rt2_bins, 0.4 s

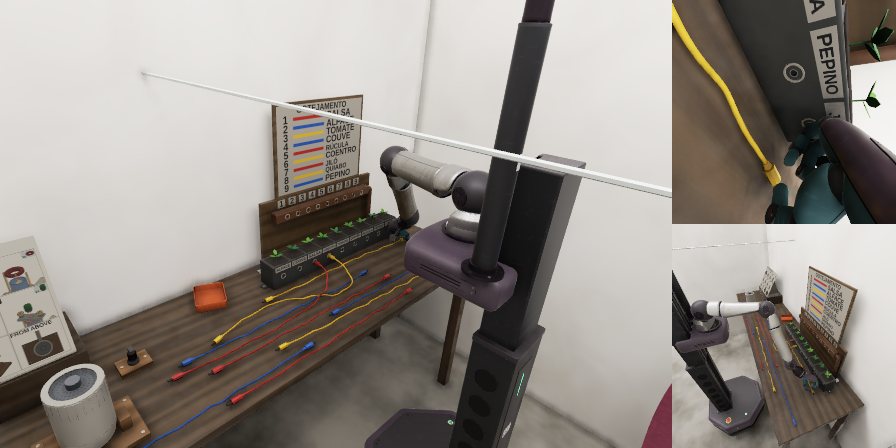R 567 -429 21, -4 -60 -80, 100 -7 0, 11, tips 17 28 106, 17 65 108, 6 44 75, -10 40 66, -21 39 60. Base. Camera -372 907 834, 65 -63 -43, -69 -72 3

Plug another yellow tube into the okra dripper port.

0 129 129 116 124 129 126 226 128 128 128 128 128 128 128 128 128 128 128 128 128 128 128 128 128 128
